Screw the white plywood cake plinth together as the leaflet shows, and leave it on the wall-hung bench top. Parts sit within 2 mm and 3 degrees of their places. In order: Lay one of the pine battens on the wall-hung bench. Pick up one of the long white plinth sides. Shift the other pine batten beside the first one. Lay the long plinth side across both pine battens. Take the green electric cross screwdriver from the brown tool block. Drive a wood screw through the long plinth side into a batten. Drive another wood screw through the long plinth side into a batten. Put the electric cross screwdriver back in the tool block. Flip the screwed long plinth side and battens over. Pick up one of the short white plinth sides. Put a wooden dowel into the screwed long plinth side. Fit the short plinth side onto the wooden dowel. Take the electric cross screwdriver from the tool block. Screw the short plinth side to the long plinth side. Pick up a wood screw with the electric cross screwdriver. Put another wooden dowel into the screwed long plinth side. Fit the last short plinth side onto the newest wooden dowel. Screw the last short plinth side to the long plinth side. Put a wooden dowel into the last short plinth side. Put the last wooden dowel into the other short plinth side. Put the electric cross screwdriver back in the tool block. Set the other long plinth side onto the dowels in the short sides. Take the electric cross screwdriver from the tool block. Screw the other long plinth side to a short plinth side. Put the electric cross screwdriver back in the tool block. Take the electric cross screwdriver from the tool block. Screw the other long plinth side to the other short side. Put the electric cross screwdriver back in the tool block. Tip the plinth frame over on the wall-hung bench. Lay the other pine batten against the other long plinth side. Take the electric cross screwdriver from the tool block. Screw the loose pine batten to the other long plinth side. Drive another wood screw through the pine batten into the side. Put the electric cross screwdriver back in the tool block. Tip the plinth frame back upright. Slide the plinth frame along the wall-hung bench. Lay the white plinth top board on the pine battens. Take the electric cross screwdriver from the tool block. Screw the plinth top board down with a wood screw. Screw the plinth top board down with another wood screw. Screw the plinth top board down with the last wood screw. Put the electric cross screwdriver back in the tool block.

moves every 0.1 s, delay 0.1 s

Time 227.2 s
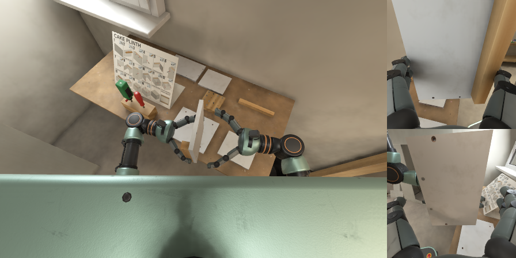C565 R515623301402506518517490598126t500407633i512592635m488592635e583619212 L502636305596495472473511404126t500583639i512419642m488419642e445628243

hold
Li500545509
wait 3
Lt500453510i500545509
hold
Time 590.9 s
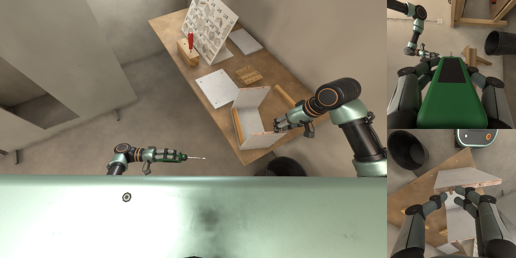C565 R587643319489599505401489496017t500482645i512517647m488515646e617603243 L482671297600501492499600500035t500526645i512473646m488474646e428627235

hold
Rt500499500
Rm500501500
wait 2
R499495499
R499490498
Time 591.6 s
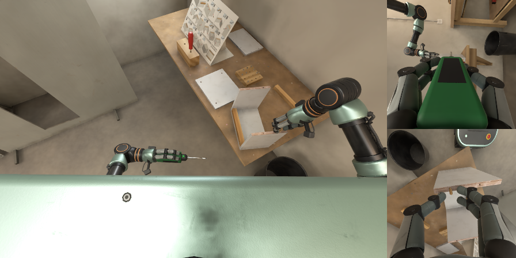C565 R587643319489599505401489496020t500481645i512518647m488518647e617603243 L482671297600501492499600500035t500526645i512473646m488474646e428627235

R497488497
R494488497
R490492496
R489497495
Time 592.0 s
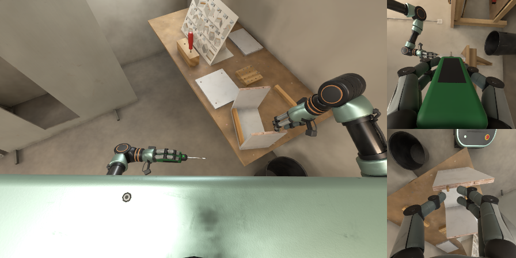C565 R584639319489599505401489496020t500481645i512518647m488518647e618602244 L482671297600501492499600500035t500526645i512473646m488474646e428627235

R492502496
R496504497
R499503498
R499502499
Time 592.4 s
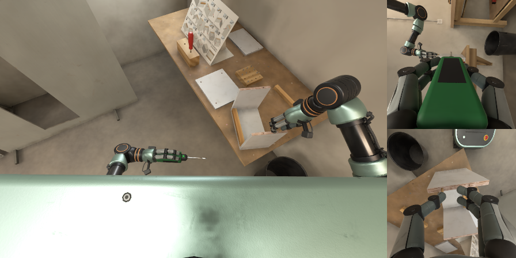C565 R583640318489599505401489496020t500481645i512518647m488518647e616605243 L482671297600501492499600500035t500526645i512473646m488474646e428627235

R499503499
R499505499
R499506499
R499507499
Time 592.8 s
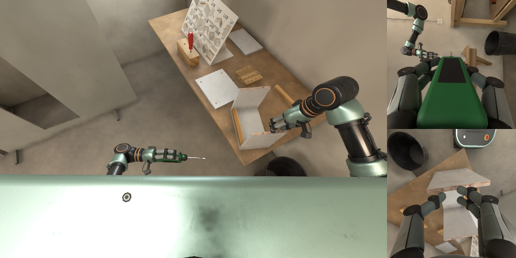C565 R583641318489599505401490495020t500481645i512518647m488518647e614606244 L482672297600501492499600500035t500526645i512473646m488474646e428627236

R499508499
R499509499t500500501
R499509499
R498510499
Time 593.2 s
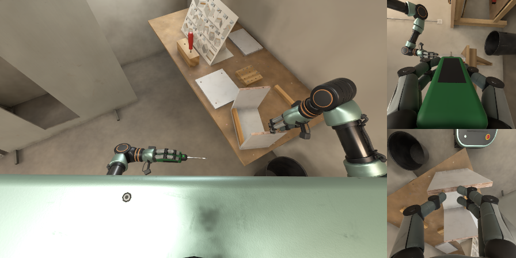C565 R583642318490599505401490495019t500482644i512518647m488518647e614607243 L482672297600501492499600500035t500526645i512473646m488474646e428627236

R498511499t500499502
R498512499
R498513499t500499503
R498514499t500498503
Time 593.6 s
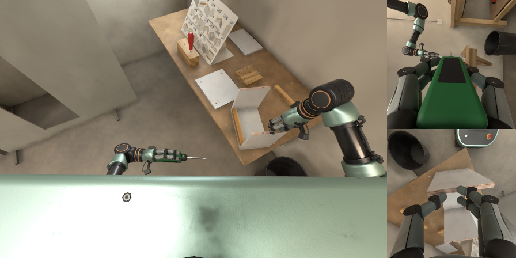C565 R583644318491599506401491495019t500482644i512518647m488518647e613608243 L482672297600501492499600500035t500526645i512473646m488474646e428627236

hold
Rt500497503
Rt500496503
hold
Rt500495503
hold
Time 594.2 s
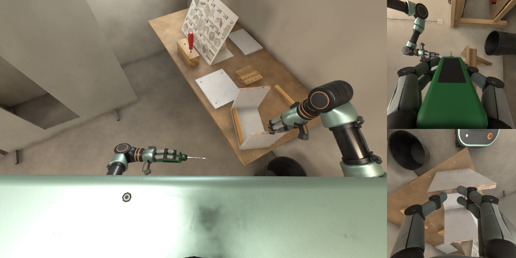C565 R583644319491599506400492495018t500483645i512518647m488518647e612608243 L482672297600501492499600500035t500526645i512473646m488474646e428627236

R497510499t500494503
R497504499
R498496499t500494503
R499483500
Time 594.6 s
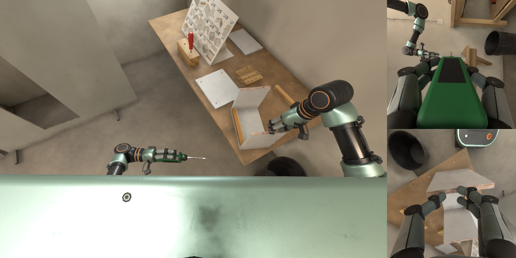C565 R583644318491599505401491495021t500480646i512518647m488518647e612608243 L482671297600501492499600500035t500526645i512473646m488474646e428627236

R500470500
R499462498t500502499
R499461498t500504498
R499466498
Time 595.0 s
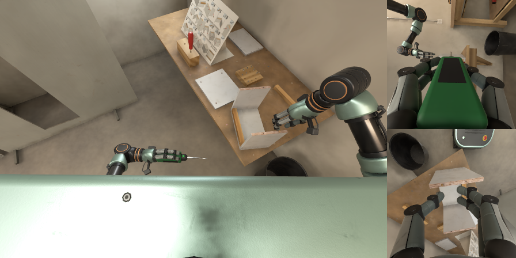C565 R582629318489599505401489496022t500479647i512518647m488518647e620599248 L482671297600501492499600500035t500526645i512473646m488474646e428627235

R500474499
R500482499
R500488499
R499493499
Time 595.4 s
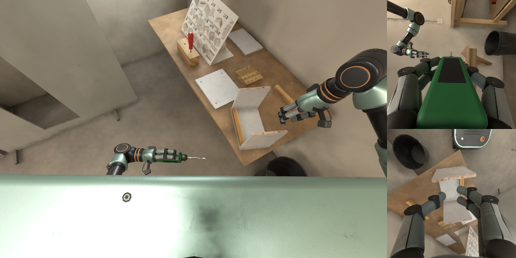C565 R582621318489599505401489496021t500480646i512518647m488518647e624594250 L482671297600501492499600500035t500526645i512473646m488474646e428627235

R499497499
hold
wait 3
R500500499
hold
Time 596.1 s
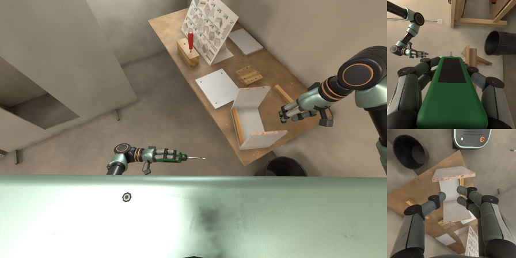C565 R582620318489599505401489496021t500480646i512518647m488518647e624594251 L482671297600501492499600500035t500526645i512473646m488474646e428627235

hold
hold
B503500500
B511501500
B522502500
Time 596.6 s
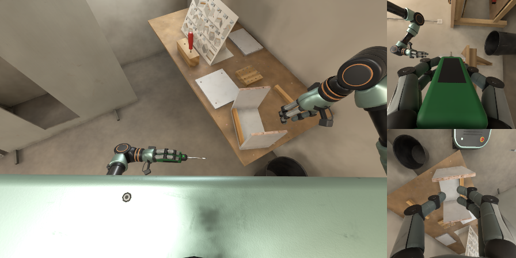C565 R583621318489599505401489496021t500480646i512518647m488518647e624594253 L482671297600501492499600500035t500526645i512473646m488474646e428627237

B534503500
B545504500
B553504500
B558505500
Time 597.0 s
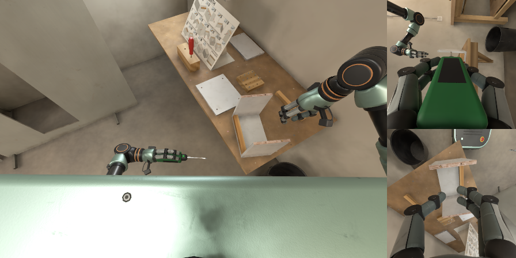C565 R582620318489599505401489496021t500480646i512518647m488518647e624594253 L482671298600501493499600500035t500526645i512473646m488474646e428627237

B563505500
B566506500
B564505500
B562505500
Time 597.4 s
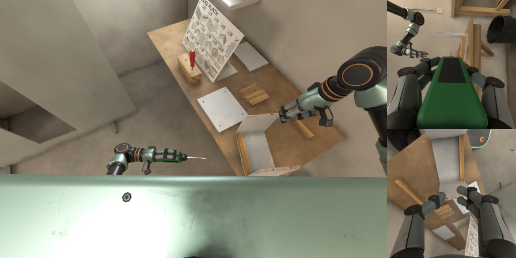C565 R582621318489599505401489496021t500480646i512518647m488518647e623594254 L482671297600501492499600500035t500526645i512473646m488474646e428627238

B559505500
B551505500
B541503500
B531502500
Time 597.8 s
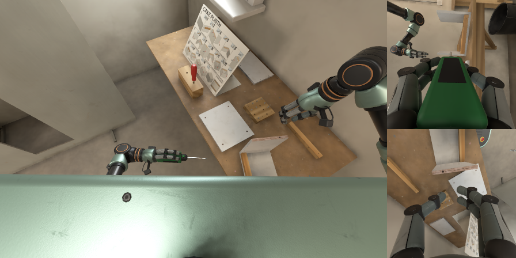C565 R582621317489599504401489496021t500480646i512518647m488518647e624594249 L482672296600501492499600500035t500526645i512473646m488474646e428627234

B520502500
hold
hold
hold
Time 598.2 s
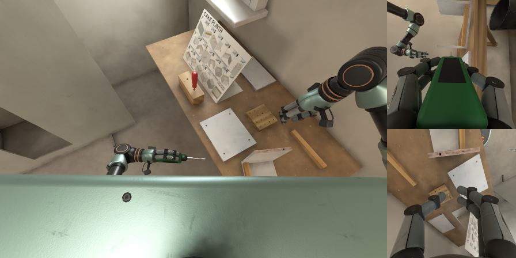C565 R582621317489599504401489496021t500480646i512518647m488518647e624593249 L482671296600501492499600500035t500526645i512473646m488474646e428627233

hold
hold
hold
hold
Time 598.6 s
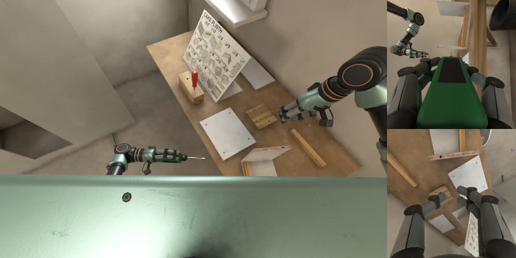C565 R583621318489599505401489496021t500480646i512518647m488518647e624594252 L482671297600501492499600500035t500526645i512473646m488474646e428627236

hold
hold
hold
hold
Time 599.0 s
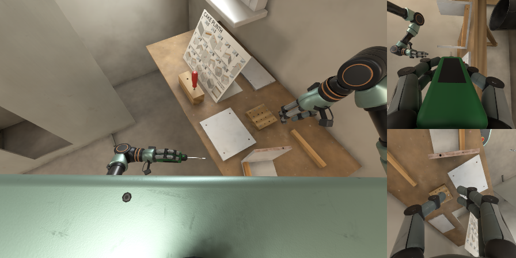C565 R582621318489599505401489496021t500480646i512518647m488518647e624594251 L482671297600501492499600500035t500526645i512473646m488474646e428627235

R499504504501503501500t500503499i500498499m500499500
R499510508503505501500t500506498i500495499m500496499
R498518513504508502500t500502500i500498500m500499500
R497524518505511503500t500504499i500497499m500497499
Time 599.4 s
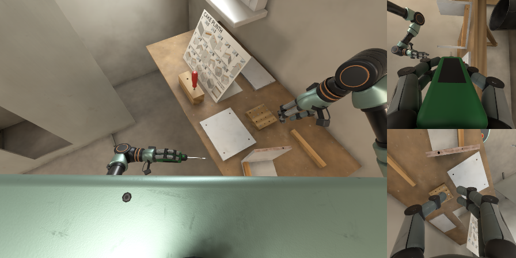C565 R582624320488599508401488500015t500484645i512516646m488516646e621598250 L482671297600501492499600500035t500526645i512473646m488474646e428627235

R496531524506514503500t500500501i500499500m500499500
R496536530506516502500t500499500i500501500
R496538532504515501500i500501501m500500501
R495539533503514500500
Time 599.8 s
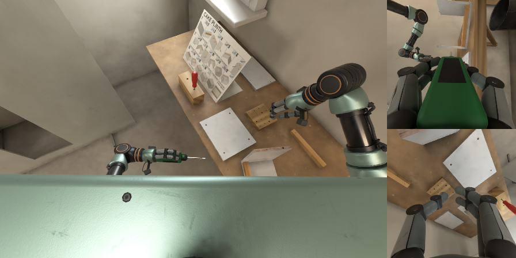C565 R581636330486598517403483517013t500485645i512515646m488515646e610609250 L482671297600501492499600500035t500526645i512473646m488474646e428627235

R495540533501512499500
R495540533499509498500
R496537531497506497500
R496534530496504497500
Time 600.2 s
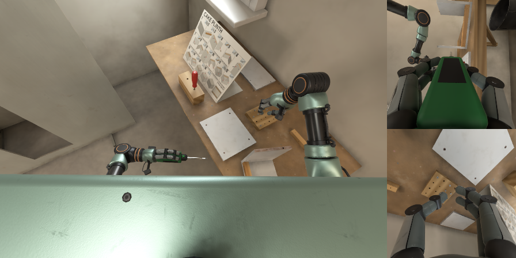C565 R580654345489598519407483534015t500483645i512516647m488515647e590620258 L482671297600501492499600500035t500526645i512473646m488474646e428627235

R496531528496502496500
R497528524496500496500
R498523520497498497500
R498519518497498497500
